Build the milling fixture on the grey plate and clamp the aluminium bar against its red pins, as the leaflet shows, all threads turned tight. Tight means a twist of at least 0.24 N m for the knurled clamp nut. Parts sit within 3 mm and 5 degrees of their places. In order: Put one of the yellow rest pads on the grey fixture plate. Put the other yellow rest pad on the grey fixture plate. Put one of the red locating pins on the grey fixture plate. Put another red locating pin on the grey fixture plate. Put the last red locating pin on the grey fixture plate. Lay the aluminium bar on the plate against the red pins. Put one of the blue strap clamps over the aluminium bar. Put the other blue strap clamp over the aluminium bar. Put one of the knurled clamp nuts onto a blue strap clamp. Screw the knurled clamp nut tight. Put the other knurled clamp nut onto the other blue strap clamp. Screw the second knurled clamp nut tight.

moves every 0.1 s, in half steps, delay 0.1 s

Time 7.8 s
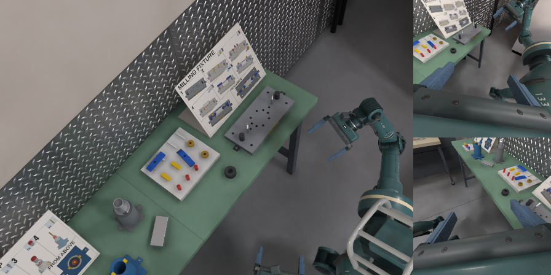C560 R563861440421551466451479585110e639900459 L521837340516551584597510476110e501873256

hold
R500496500 L500496500
R500486500e500486500 L500486500e500486500
R500470500e500472500 L500472500e500470500
R500458500e500458500 L500458500e500458500
R500450500e502448502 L500448500e500450504
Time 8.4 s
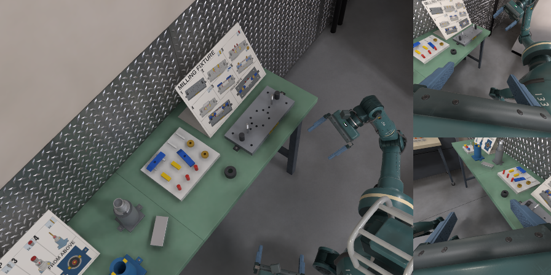C560 R563855440421551466451479585110e639894459 L521831340516551584597510476110e501867257

R500450500e502450502 L500448500e500450504
R500456500e500456500 L500456500e500456502
R500456500e500456500 L500458500e500458500
R500458500e500458500 L500458500e500458500
R500460500e500460500 L500460500e500460498
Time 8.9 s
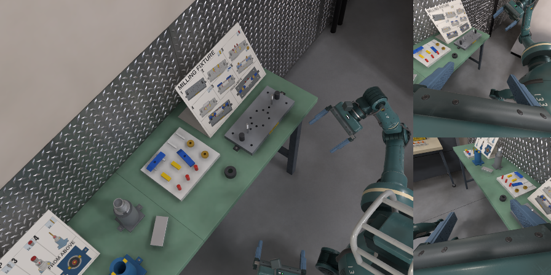C560 R563842440421551466451479584110e640882459 L521818340516551584597510476110e501855257

R500462500e498462500 L500462500e500462498
R500462500e498462500 L500462500e500462500
R500460500e500462500 L500460500e500460500
R500460500e500460500 L500460500e500460500
R500466500e500466498 L500466500e500466496
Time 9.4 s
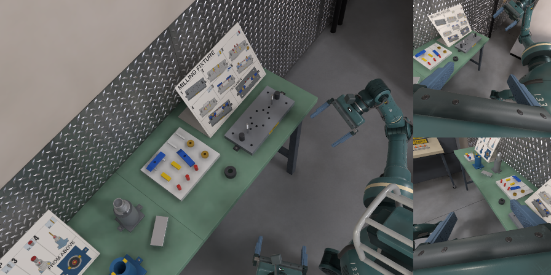C560 R563831440421551466451479585110e639871459 L521808340516551584597510476110e501844257

R500480500e498480496 L500480500e500476494
hold
R500500500
hold
hold
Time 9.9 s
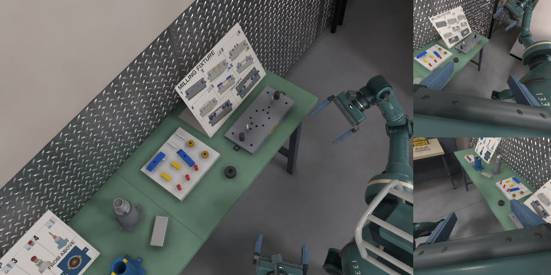C560 R563829440421551466451479585110e639869459 L521805340516551584597510476110e501841256

hold
B501499498
B507496492
B516491481
B526486469
B535481458
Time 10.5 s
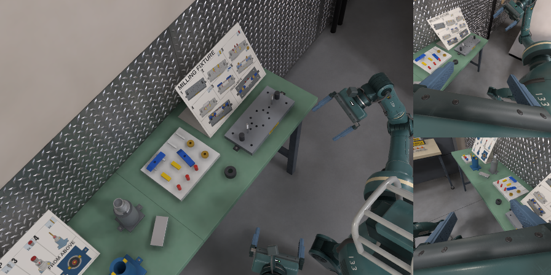C560 R565829448419551471455479587110e642869462 L518805349520551584595510471110e493841267

B542476449
B548471442
B553468436
B556466432
B557465430
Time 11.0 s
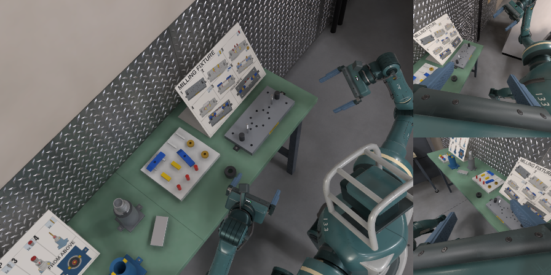C560 R574829479415551489476479595110e652869476 L507805394538551577586510451110e465841319

B557465429
B556466431
B553468435
B548471441
B542475448
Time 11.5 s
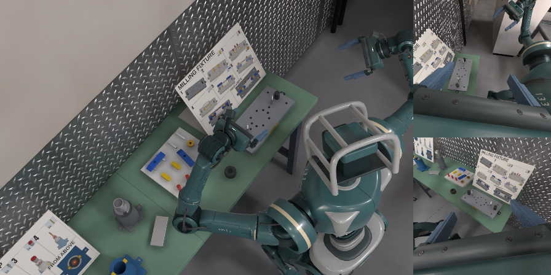C560 R595829514415551512502479598110e668869489 L507805449557551564570510429110e447841383

B536480456
B528485466
B519490478
B509495489
hold
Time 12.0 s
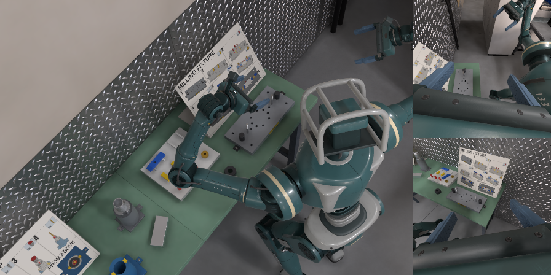C560 R604829524416551520511480597110e676869493 L511805468563552558563510423110e445841413

hold
hold
hold
hold
hold
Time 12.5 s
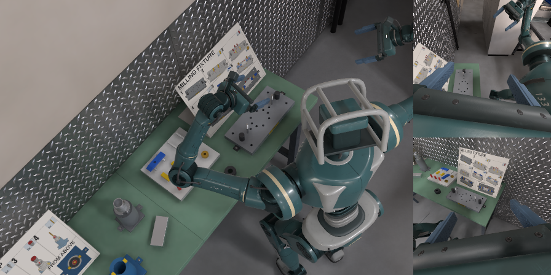C560 R604829523416551520511479597110e676869493 L511805467563551559563510423110e445841412

L492508500498496500460
L482518499496492500460
L466532498494484500460
L452544497490476497460
L440556496488470497462
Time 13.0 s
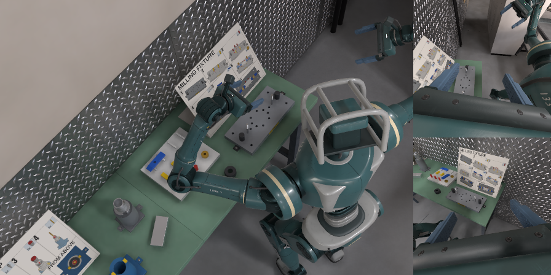C560 R604829524416551520511479597110e676869493 L502813467555554564574505433076e443845405

L436562496486468499500
L434564496486466499500
L432564496486466497500
L432564494486466497500
L432564494486466499500
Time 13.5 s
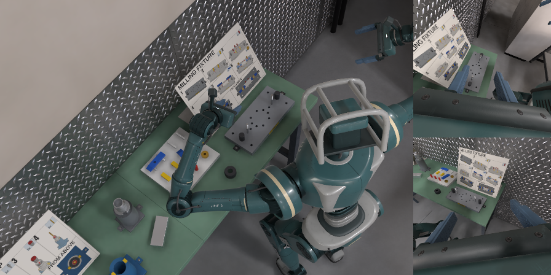C560 R604829524416551520511479597110e676869493 L486828466537561570590497456051e442852385

L434564494486468499500
L432564494484468497500
L432564492484466497500
L432564492486466499500
L434564492486466499500
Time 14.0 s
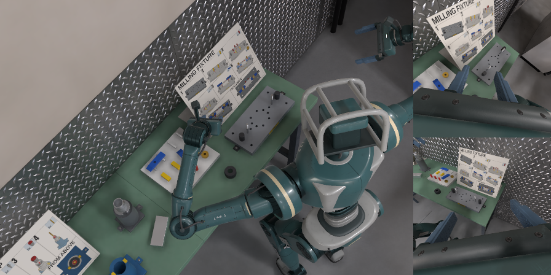C560 R604829524416551520511479597110e676869493 L468846464516570570599491486051e444852368

L432564492486466499500
L432564490486466499500
L432564490486466497500
L434564490486466497500
L434564490486466499500
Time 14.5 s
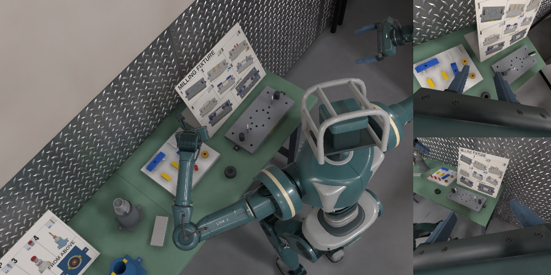C560 R604829523416551520511479597110e676869493 L450863462497578562598489518051e447850359

L434564490486466499500
L435564488486466499500
L435564488486468497500
L437564488486468497500
L440566490486466499500
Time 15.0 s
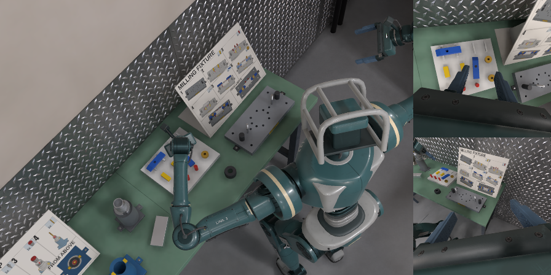C560 R604829523416551520511479597110e676869493 L433880459482586548587491548051e447853360

L450570491484466499500
L464576494484466499500
L476580497486466499500
L486578497488470499500
L492572498490476497500
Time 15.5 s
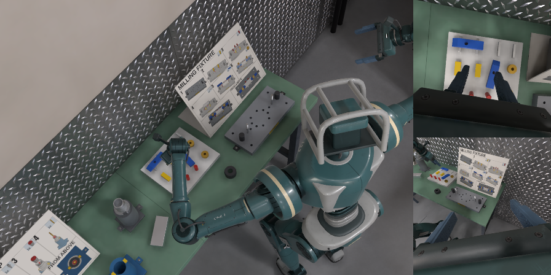C560 R604829524416551520511479597110e676869493 L424900458471591529568498573051e446862368

L498554498494486500500
L500536500
L500516500
hold
hold
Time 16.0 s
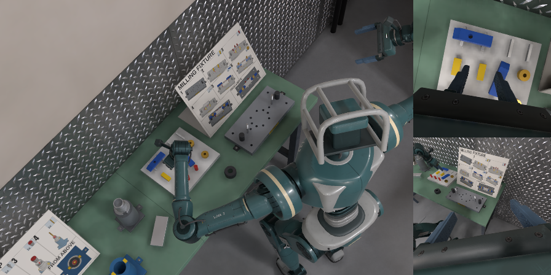C560 R604829524416551520511479597110e676869493 L423909458469592525564500577051e446865369

hold
L502510500500500500480
L502520500
L502532502
L502540502
L502540500
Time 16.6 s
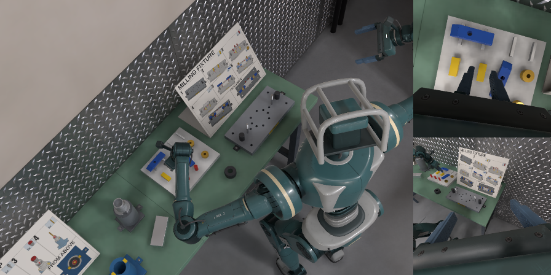C560 R604829524416551520511479597110e676869493 L424916458470592525564500577031e447867369

L500532500
L500526500
L500520500500500500477
L500512500
hold
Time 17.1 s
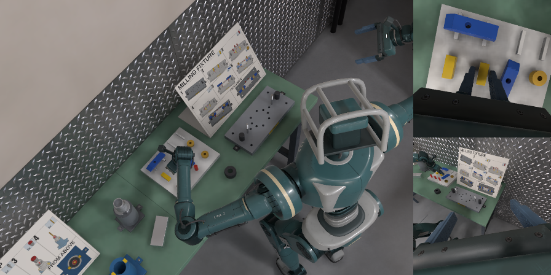C560 R604829524416551520511479597110e676869493 L424922458470592525564500577019e447869370

hold
L500502498
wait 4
L500490500
L500478500
L504460502
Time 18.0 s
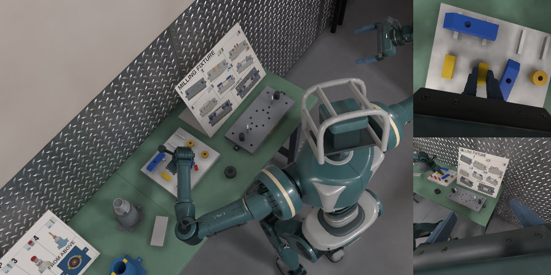C560 R604829524416551520511479597110e676869493 L424921458470592525564500577017e447868369

L513450509
L543456525
L574468542
L589474551
L591474552e500526572
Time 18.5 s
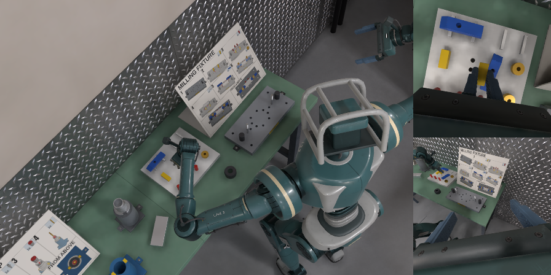C560 R604829524416551520511479597110e676869493 L435910464469592525564500577017e446871378

L591474552e503526578
L593476552e507524585
L593476552e511518591
L593474552e508498593
L593474552500498498500e506474595
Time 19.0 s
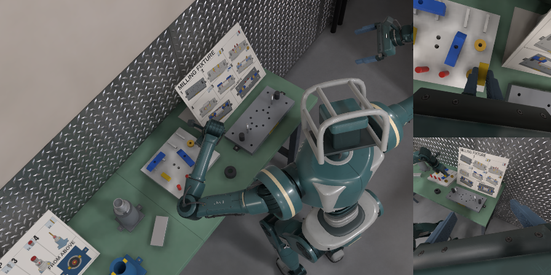C560 R604829524417551520511479597110e676869493 L460904478469592525563500577017e448875401

L591474552e506456593
L591474552e512450593
L593474552e520442595
L593474552e528436594
L593474552e537432590
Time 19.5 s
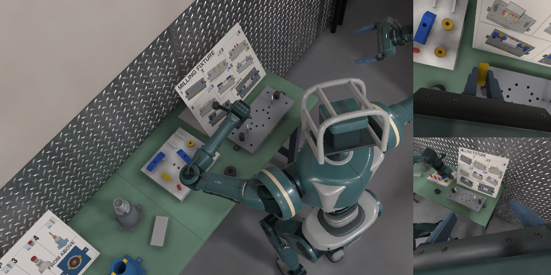C560 R604829524416551520511479597110e676869493 L485897491469592525563500578017e453861426

L593478550e547430587
L589488547e553432579
L570526538e543472555
L544566527500500500500
L521588513
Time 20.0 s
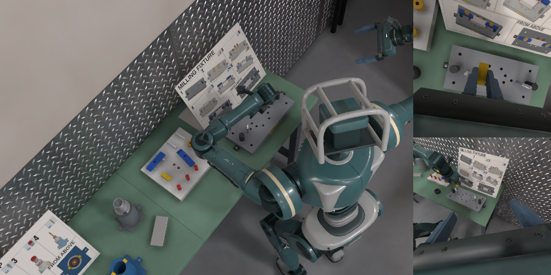C560 R604829524416551520511479597110e676869493 L506898503469592524563500578017e465852444

L506584504
L500564498
L500540498502500500500
L500520500
hold
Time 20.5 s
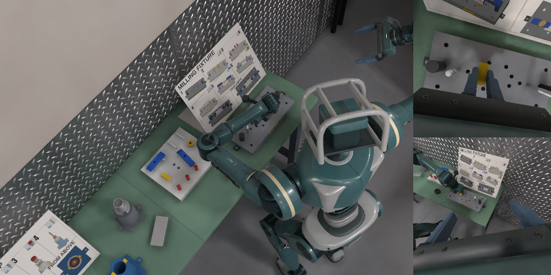C560 R604829524416551520511479597110e676869493 L508915504469592525563500578017e466859444

hold
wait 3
L500502496
L500504494500502500500
L502506492500504500500
L502506492
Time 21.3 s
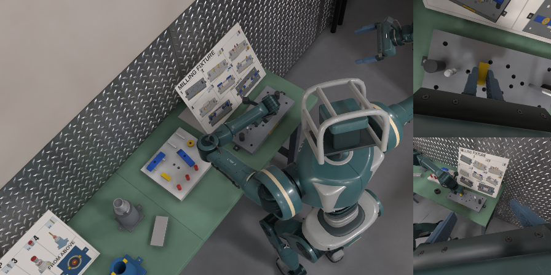C560 R604829524416551520511479597110e676869493 L508916503470592525563500577017e465860443

L502508492
L500510496
L500512498
L500510500
L500512500
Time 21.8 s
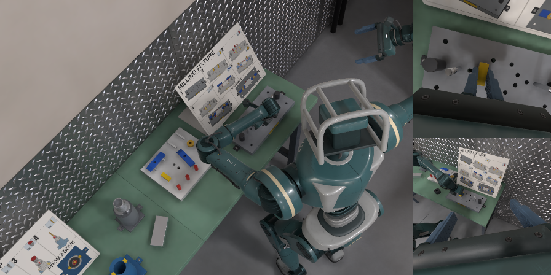C560 R604829524416551520511479597110e676869493 L509918502470592525564500577017e465861443

L500512500
L500510500
L500508500
L500506500
hold
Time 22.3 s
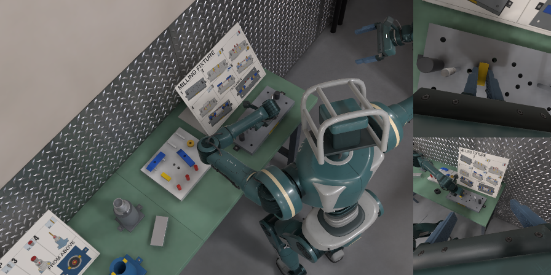C560 R604829523416551520511479597110e676869493 L509920502470592525564500577017e465862443

hold
L500500500
hold
hold
hold
L500500500500500500511
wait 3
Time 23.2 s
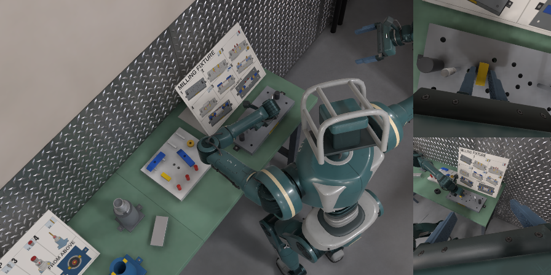C560 R604829524416551520511479597110e676869493 L509920502470592525564500577028e465862443

L500496500
L500488500
L500472498
L500444498
L494422498500502500504
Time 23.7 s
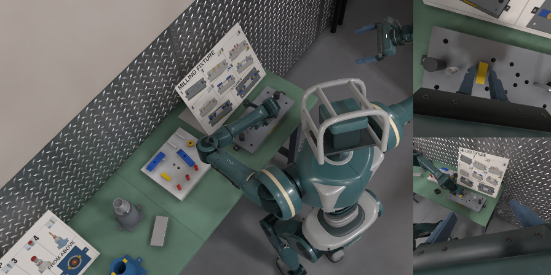C560 R604829524416551520511479597110e676869493 L509914502470592525564500577028e465859443

L483412491
L463424478
L436456462
L417488451
L409504446
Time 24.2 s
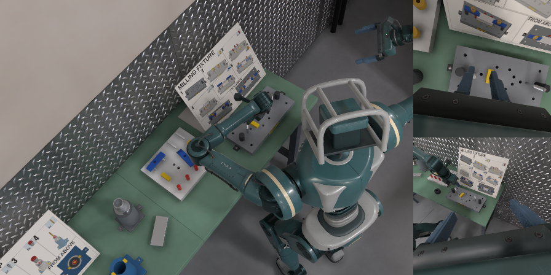C560 R604829524416551520511479597110e676869493 L496899494470592526565500576032e454852432

L409510446
L411510447500498502500e457496407
L411510447e464490404
L409510448
L409510446
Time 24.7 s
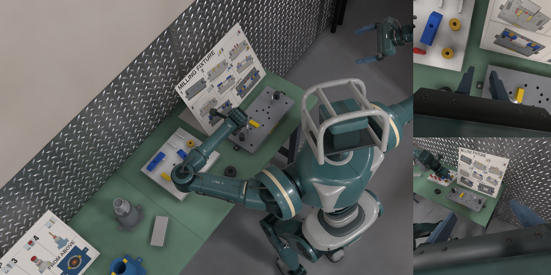C560 R604829524416551520511479597110e676869493 L471901480469592526564500577032e443851406

L411510447
L411508447
L409510446
L409510446502500500500
L411508447
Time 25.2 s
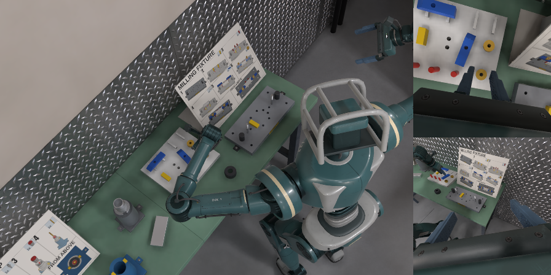C560 R604829524416551520511479597110e676869493 L447904466469591526564499577032e442851380

L411508447500500502500
L409510446
L409510446
L411508445
L419514449
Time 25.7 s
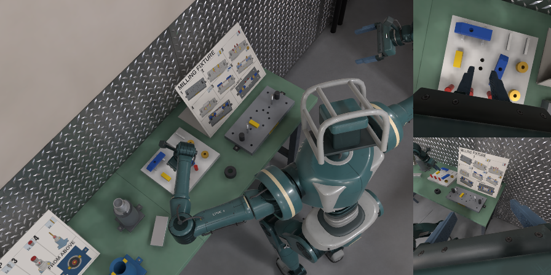C560 R604829523416551520511479597110e676869493 L423906452469591526564500577032e446849363

L434530460
L457538475
L481536489502500502500
L494526496
L500512500
